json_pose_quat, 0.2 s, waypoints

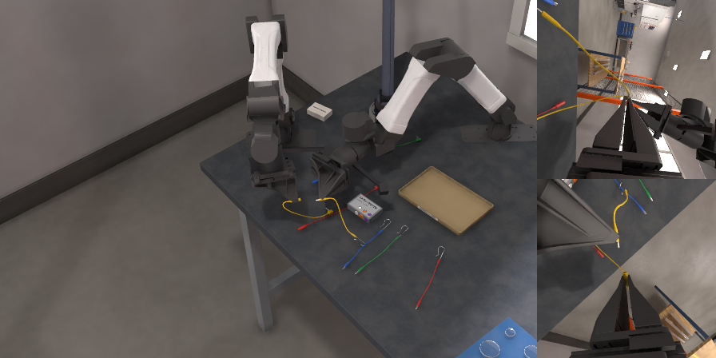R 426 -237 146, 30 6 -95, 93 20 31, 6. L 409 -171 128, 75 -65 -5, 2 -5 100, 4. Camera 1558 -123 1343, -70 -11 -70, -6 99 -9
{"right": {"position": [0.426, -0.237, 0.146], "rotation": [0.098, 0.619, 0.770, 0.120], "gripper": 0.006}, "left": {"position": [0.409, -0.171, 0.128], "rotation": [0.624, 0.663, 0.294, 0.293], "gripper": 0.004}}

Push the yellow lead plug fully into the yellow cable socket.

{"right": {"position": [0.429, -0.224, 0.140], "rotation": [0.096, 0.647, 0.747, 0.122], "gripper": 0.000}, "left": {"position": [0.411, -0.176, 0.133], "rotation": [0.630, 0.656, 0.292, 0.296], "gripper": 0.000}}
